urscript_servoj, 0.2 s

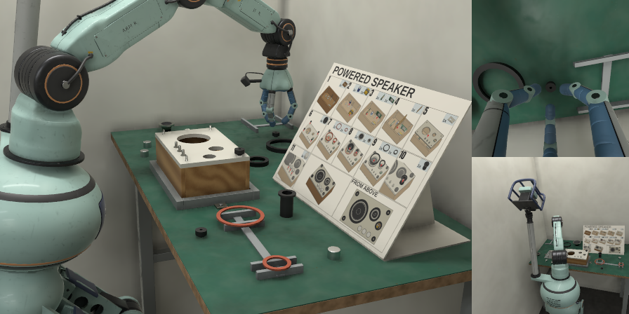R joints -21 46 63 -4 62 -27, 576 225 51, 0 0 -100, 66 75 0, 35, tips 0 -26 147, 22 13 146, -22 13 146. Torso joints 209. Base. Camera -87 -1248 481, 33 89 -32, 94 -34 0
servoj([-0.3611, 0.8024, 1.0927, -0.0695, 1.0824, -0.4635])
rq_move(192)
set_thumb([0.000, -0.026, 0.147])
set_index([0.022, 0.013, 0.146])
set_middle([-0.022, 0.013, 0.146])
set_torso([0.209])
set_base([0.000, 0.000, 0.0000])

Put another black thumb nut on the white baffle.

servoj([-0.3595, 0.8078, 1.0948, -0.0696, 1.0753, -0.4733])
rq_move(191)
set_base([0.000, 0.000, 0.0002])
